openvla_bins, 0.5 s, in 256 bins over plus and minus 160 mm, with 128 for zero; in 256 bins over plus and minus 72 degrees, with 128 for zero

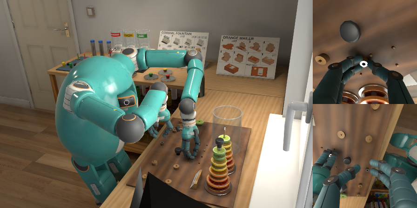R 17 134 1388, 3 80 59, -99 -7 15, 21, tips 0 -19 145, 12 19 146, -12 19 146. L 166 233 1430, 13 95 28, 74 -28 61, 9, tips 0 14 145, 12 -13 146, -12 -13 147. Base. Camera 880, -6 -89 -44

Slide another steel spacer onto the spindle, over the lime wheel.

111 139 157 128 125 126 44 128 126 128 128 128 128 128 128 128 128 128 128 128 128 128 0 128 128 128 128 128 128 128 128 128 128 128 128
